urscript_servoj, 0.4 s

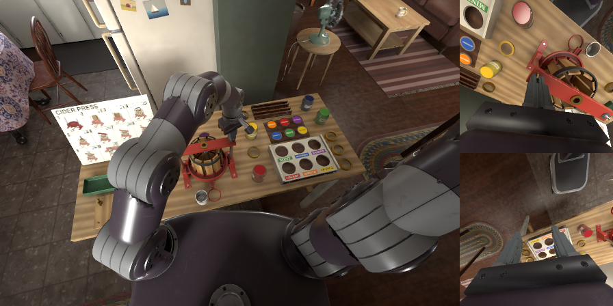R joints 59 1 28 118 1 33 -60, 209 -435 379, 0 1 -100, 0 100 1, 60. L joints -25 45 26 68 0 41 59, 496 -13 260, 1 0 -100, -55 83 0, 3. Torso joints 908. Base. Camera 8 -2 967, 50 0 -87, -1 -100 0
servoj([1.0313, 0.0141, 0.4970, 2.0541, 0.0111, 0.5782, -1.0406]) # right
rq_move(92) # right
servoj([-0.4316, 0.7824, 0.4456, 1.1922, -0.0015, 0.7138, 1.0211]) # left
rq_move(247) # left
set_torso([0.908])
set_base([0.000, 0.000, 0.0000])

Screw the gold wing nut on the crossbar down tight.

servoj([1.0313, 0.0174, 0.4966, 2.0506, 0.0110, 0.5794, -1.0406]) # right
servoj([-0.4311, 0.7908, 0.4416, 1.1839, 0.0029, 0.7201, 0.3240]) # left
rq_move(255) # left
set_base([0.000, 0.000, -0.0002])
